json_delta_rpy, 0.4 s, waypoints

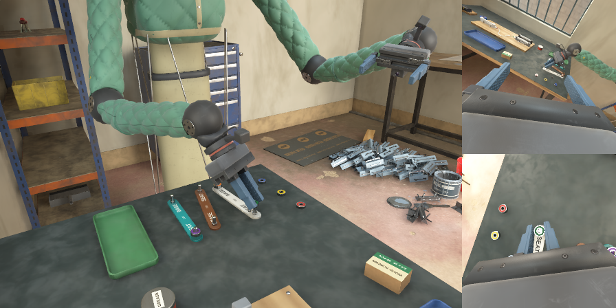R 874 -5 41, 46 39 -80, 65 -76 0, 21. L 790 376 269, 46 -85 -25, -86 -50 11, 110. Camera 1472 -227 433, -88 26 -40, 30 95 -4

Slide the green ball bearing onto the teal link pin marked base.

{"right": {"position": {"x": -41.3, "y": -57.6, "z": 21.2}, "rotation": {"roll": -0.1, "pitch": 0.1, "yaw": -0.5}, "grip": 0.00}, "left": {"position": {"x": 0.2, "y": -0.4, "z": -0.1}, "rotation": {"roll": 0.1, "pitch": -0.1, "yaw": 0.0}}}
